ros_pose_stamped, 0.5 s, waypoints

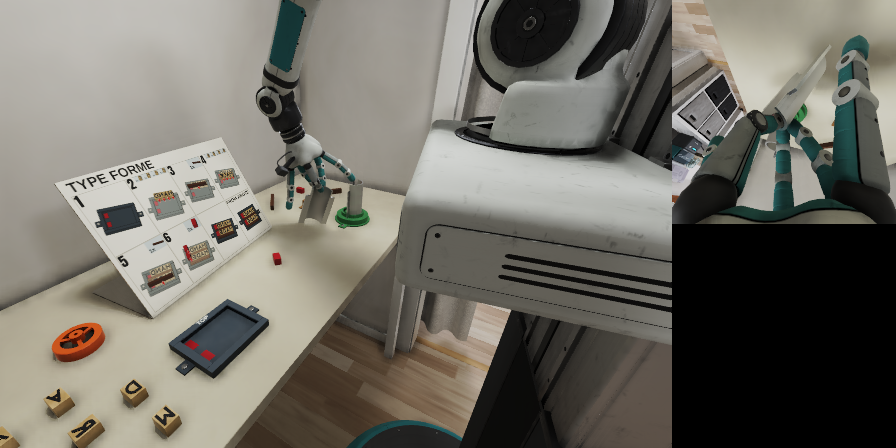R 443 -337 1010, -32 -27 -91, 48 -87 9, 1, tips 0 -8 146, 95 -31 143, 6 6 148, -6 7 147, -89 -29 145. Base. Camera 149 403 1316, 28 -84 -47, -95 -32 2
pose: {position: {x: 0.4431, y: -0.3367, z: 1.0096}, orientation: {x: 0.948, y: 0.234, z: -0.192, w: 0.097}}
gripper: {position: 0.0009}
thumb: {thumb_x: 0.0000, thumb_y: -0.0075, thumb_z: 0.1462}
index: {index_x: 0.0954, index_y: -0.0314, index_z: 0.1429}
middle: {middle_x: 0.0057, middle_y: 0.0065, middle_z: 0.1477}
ring: {ring_x: -0.0063, ring_y: 0.0068, ring_z: 0.1472}
little: {little_x: -0.0887, little_y: -0.0293, little_z: 0.1449}
base: {forward: 0.0000, left: 0.0000, turn_left: 0.000}

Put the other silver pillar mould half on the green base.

pose: {position: {x: 0.4493, y: -0.3965, z: 1.0132}, orientation: {x: 0.840, y: 0.441, z: -0.267, w: 0.169}}
gripper: {position: 0.0000}
thumb: {thumb_x: -0.0005, thumb_y: 0.0058, thumb_z: 0.1384}
index: {index_x: 0.1001, index_y: -0.0323, index_z: 0.1394}
middle: {middle_x: -0.0039, middle_y: -0.0068, middle_z: 0.1382}
ring: {ring_x: 0.0027, ring_y: -0.0012, ring_z: 0.1412}
little: {little_x: -0.0888, little_y: -0.0293, little_z: 0.1448}
base: {forward: -0.0002, left: -0.0001, turn_left: 0.000}
